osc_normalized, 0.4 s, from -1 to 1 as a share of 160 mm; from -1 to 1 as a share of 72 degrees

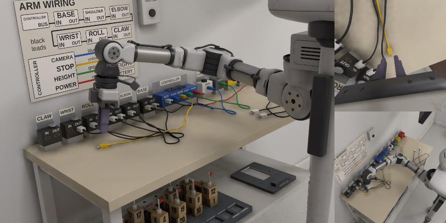R 699 345 66, 6 18 -98, -95 31 0, 22. Base. Camera -255 920 460, 72 -63 -31, -67 -74 -6

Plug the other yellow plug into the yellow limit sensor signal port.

[0.001, -0.001, -0.252, 0.000, 0.000, 0.000, 0.60, 0.000, 0.000, 0.000]
